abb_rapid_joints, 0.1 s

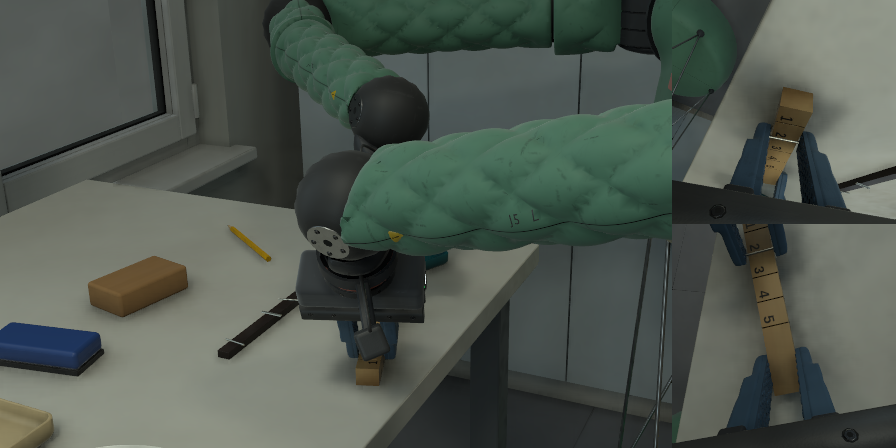R joints 88 26 -93 121 72 -61 31, 610 157 769, 18 46 -87, 93 -36 0, 21. L joints 114 61 -123 116 124 -62 109, 648 256 776, -18 -47 -86, 93 -36 0, 25. Torso joints 447. Camera 840 1075 1218, -18 -92 -35, -98 21 -4
T_ROB_R: MoveAbsJ [88.4,25.5,-93.3,120.7,71.6,-60.9,30.5], vmax, fine, tool0;
T_ROB_R: g_MoveTo 21.1;
T_ROB_L: MoveAbsJ [113.6,61.1,-122.8,115.8,124.2,-61.6,108.6], vmax, fine, tool0;
T_ROB_L: g_MoveTo 24.5;
Set_torso [447.0];

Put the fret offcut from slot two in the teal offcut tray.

T_ROB_R: g_MoveTo 0.3;
T_ROB_L: MoveAbsJ [113.9,61.2,-122.5,115.8,124.5,-62.2,108.8], vmax, fine, tool0;
T_ROB_L: g_MoveTo 20.6;
